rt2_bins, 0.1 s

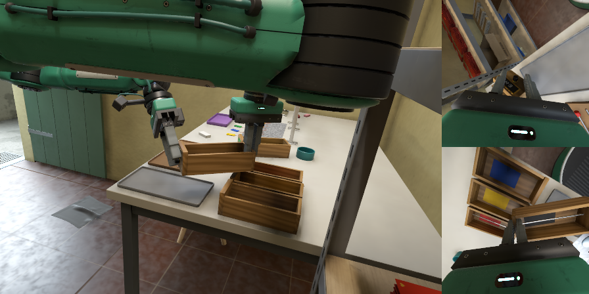R 500 -500 121, 0 0 -100, -66 76 0, 6. L 396 -354 102, -38 -56 -73, 56 49 -67, 40. Camera -102 -657 358, 87 34 -36, 39 -92 9

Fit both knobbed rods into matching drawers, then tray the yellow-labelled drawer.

0 128 128 128 128 128 128 255 127 129 129 128 128 128 163
